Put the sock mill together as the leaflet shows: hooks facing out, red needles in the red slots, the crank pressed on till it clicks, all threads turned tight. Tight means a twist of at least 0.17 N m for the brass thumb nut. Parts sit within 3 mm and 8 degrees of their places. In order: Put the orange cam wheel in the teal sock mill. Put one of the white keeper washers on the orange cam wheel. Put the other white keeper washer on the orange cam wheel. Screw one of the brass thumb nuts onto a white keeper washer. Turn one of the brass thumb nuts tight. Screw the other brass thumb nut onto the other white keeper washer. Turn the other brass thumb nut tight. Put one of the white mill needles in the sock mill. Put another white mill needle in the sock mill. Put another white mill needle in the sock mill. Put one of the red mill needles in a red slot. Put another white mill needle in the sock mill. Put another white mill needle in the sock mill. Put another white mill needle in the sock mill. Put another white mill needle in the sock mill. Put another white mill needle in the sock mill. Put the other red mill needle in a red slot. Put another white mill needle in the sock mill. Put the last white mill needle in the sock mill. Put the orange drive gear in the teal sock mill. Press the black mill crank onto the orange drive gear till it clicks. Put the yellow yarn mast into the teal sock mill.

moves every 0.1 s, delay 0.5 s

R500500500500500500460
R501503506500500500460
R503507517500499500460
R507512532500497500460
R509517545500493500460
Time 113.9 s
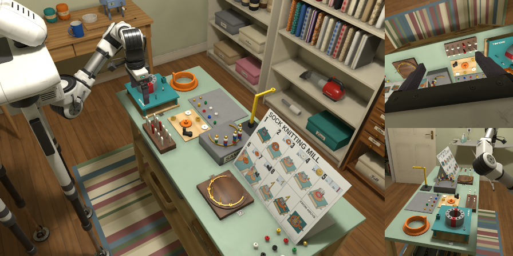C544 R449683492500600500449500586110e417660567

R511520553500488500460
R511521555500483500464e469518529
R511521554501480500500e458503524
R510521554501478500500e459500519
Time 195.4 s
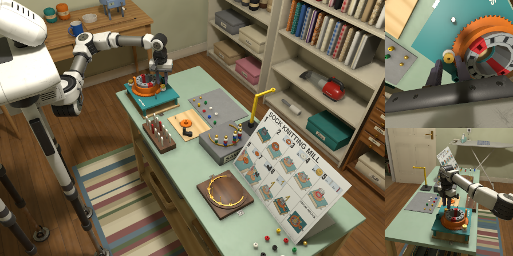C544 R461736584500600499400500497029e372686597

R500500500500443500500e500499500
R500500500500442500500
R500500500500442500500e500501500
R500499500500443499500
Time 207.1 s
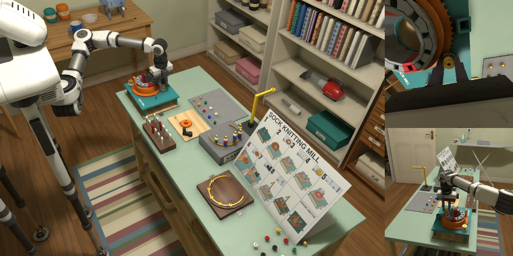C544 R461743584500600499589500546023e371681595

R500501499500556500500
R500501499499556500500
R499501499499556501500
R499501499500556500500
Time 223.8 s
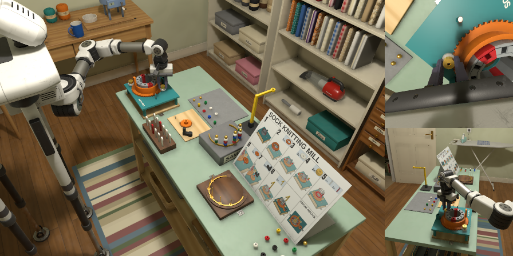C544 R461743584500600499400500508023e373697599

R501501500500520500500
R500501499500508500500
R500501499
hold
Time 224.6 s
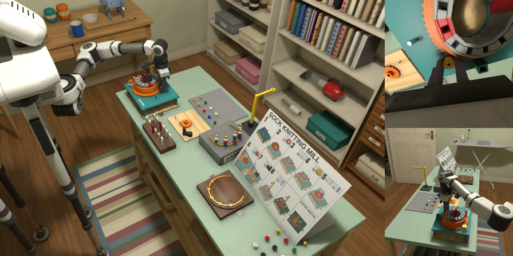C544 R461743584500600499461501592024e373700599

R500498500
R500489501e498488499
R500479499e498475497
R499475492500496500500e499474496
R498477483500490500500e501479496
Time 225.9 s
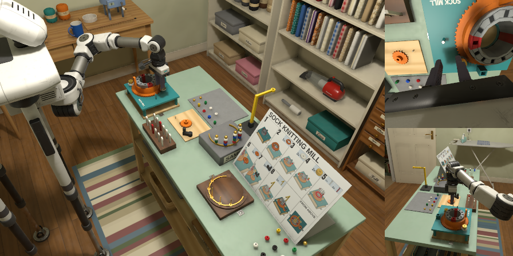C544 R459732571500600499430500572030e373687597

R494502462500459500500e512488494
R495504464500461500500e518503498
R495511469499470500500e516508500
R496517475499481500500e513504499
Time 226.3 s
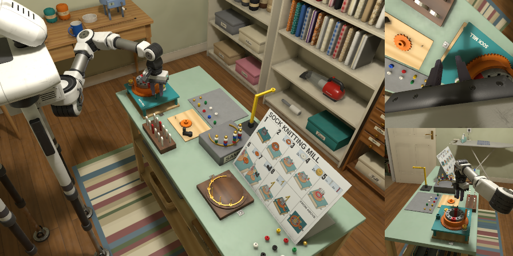C544 R456733554500600499401500517030e376681595

R498517485500491500500e509503499
R500514495
R500508500
hold
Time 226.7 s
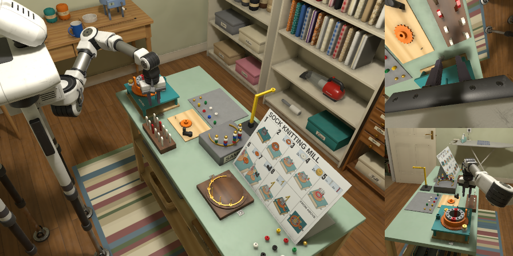C544 R454734538500600500408499460030e382677593

hold
hold
R500505500500500500485
R500510499
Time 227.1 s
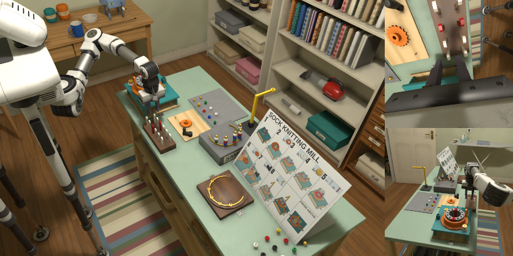C544 R453741533499600500414499449030e386679593

R500514499
R500517500500499500500
R500514501
R500509501
hold
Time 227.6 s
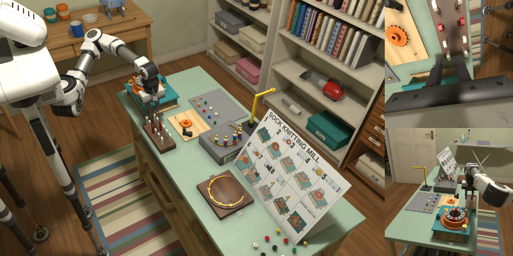C544 R453742533499600499414499449030e386680593

hold
hold
R500500500500500500485
hold
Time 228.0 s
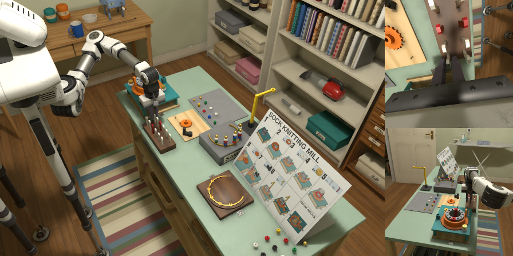C544 R453748533499600499414499448015e387682593

hold
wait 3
R500495500
R500485499
R500472503500503500500
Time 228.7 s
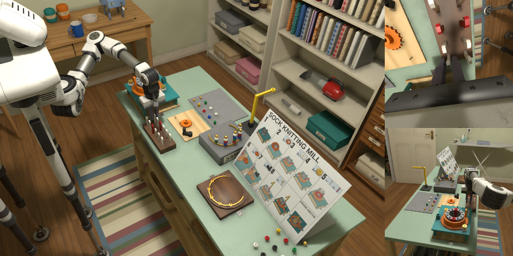C544 R453749533500600499414499448015e387683594

R501461509500507500500
R501459518499515500500
R501464527500525500500
R500472535500532500500
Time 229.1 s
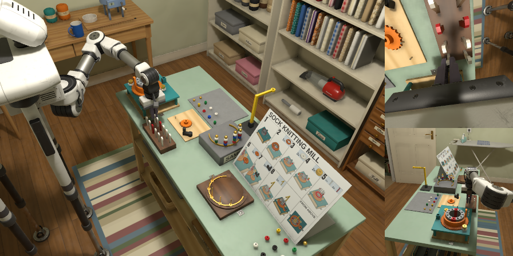C544 R453748533499600499414499448005e387682593

R498477538500534500500
R494481539500534500500
R490484540501535500500e475500503
R487486540501535500500e469489499
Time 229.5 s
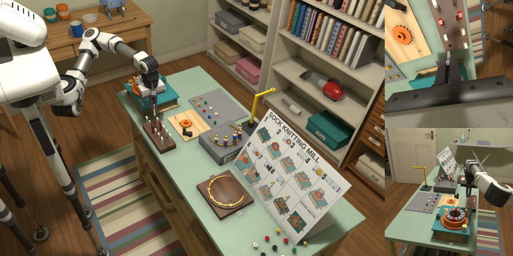C544 R453734537500600499409500459005e383678593

R483487538501535500500e468490498
R479488536501535500500e467495498
R475488535500535500500e466494496
R472489532500533500500e464491493
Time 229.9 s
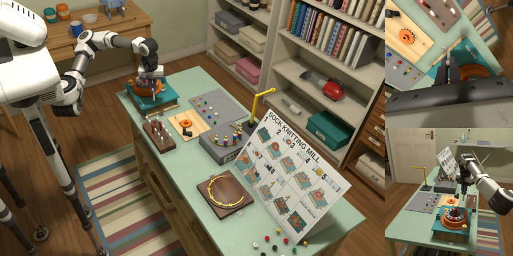C544 R452723553500600498400501506005e375683596

R470491529501528500500e466498494
R473498523501521500500e471503495
R479508517500512501500e475500494
R487513510500505501500e481496494
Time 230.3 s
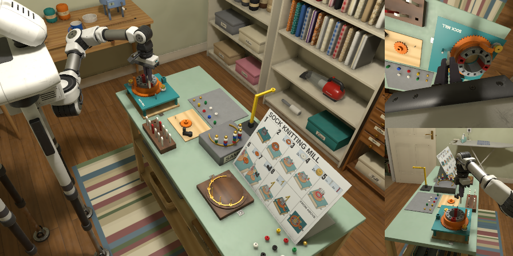C544 R445717569501600499417501555005e361680595

R494514504
R499510501
R500505500500500500500
hold
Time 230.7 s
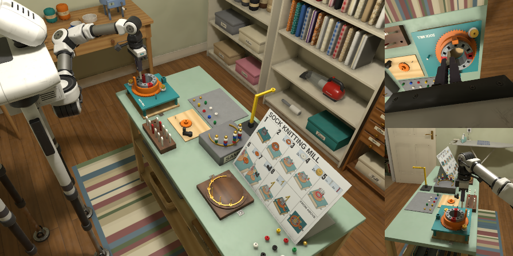C544 R433714581501600499446501584005e346680593

hold
hold
R501501500
R501503500
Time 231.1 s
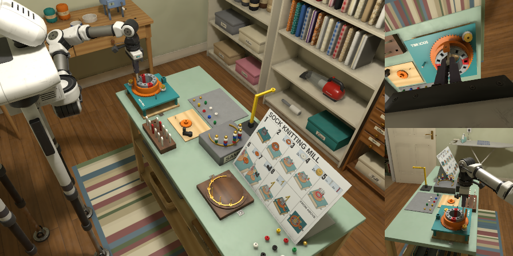C544 R429719584500600499450501586005e342679591

R500504500
R500505500
R500508500
R500512500
R500515500
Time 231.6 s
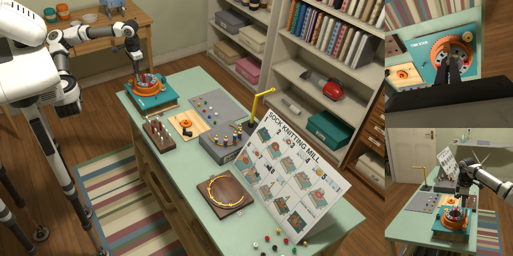C544 R429720584500600499450501586005e342680591

R500517500
R500514500
R500509500
R500504500
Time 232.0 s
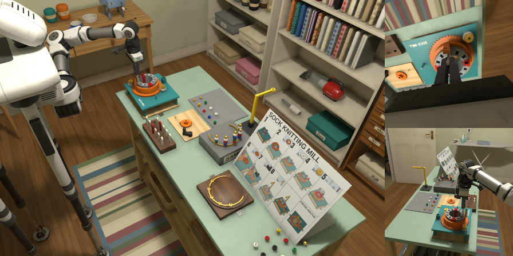C544 R429722584501600499450501586005e342681592

hold
hold
R500501500500500500510
R500501500500500500509
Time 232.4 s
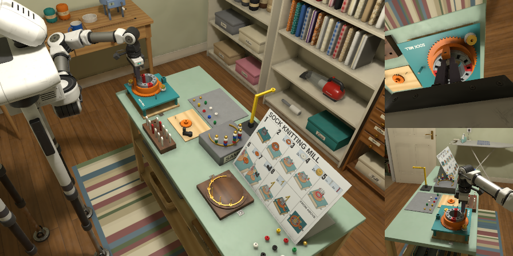C544 R430729584501600499450501586005e341684593

hold
hold
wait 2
R500494500
R500485500
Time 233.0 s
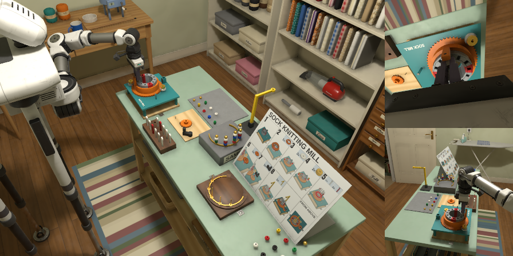C544 R430729584501600499450501586005e341685593

R501479497
R502478491500498500500
R505485482500492500500
R508496470500483500500e509481496
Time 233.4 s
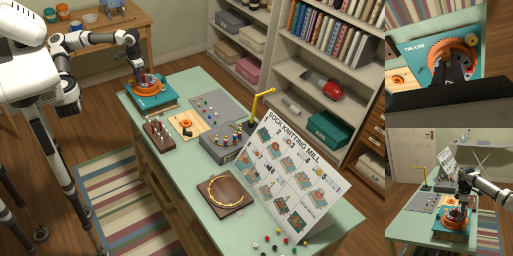C544 R429729584501600499450501586014e341685593

R510505462499474500500e511479495
R511509461499468500500e516486498
R511510462500465500500e520497503
R510511462500464500500e524504506
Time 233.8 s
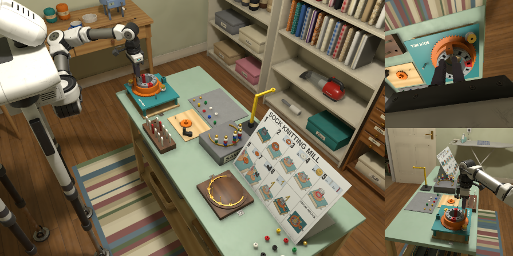C544 R430721581501600500447501585014e342681592

R510511461500464500500e526507508
R510510461499464500500e530506506
R510510462499464500500e532506505
R511511462500464500500e533499501
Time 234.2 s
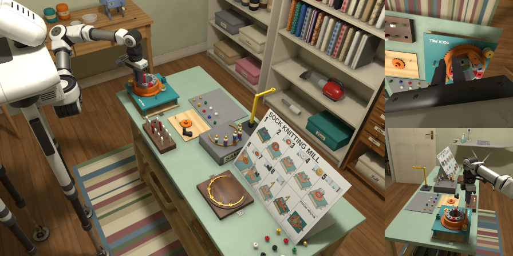C544 R434723566500600499418501558014e347673591

R511512461500465500500e535499499
R510512462500467500500e538505499
R509515466499473500500e537511500
R507521474499483500500e528508499
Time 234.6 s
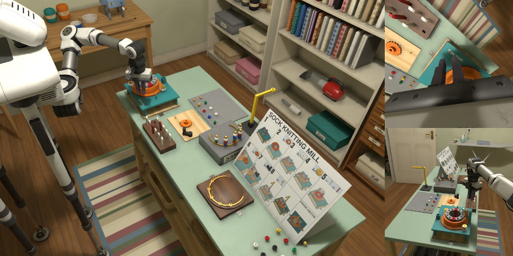C544 R439728549500600499400500508014e359675593

R504521484500491499500e516504499
R501517493
R500510499
R500504501
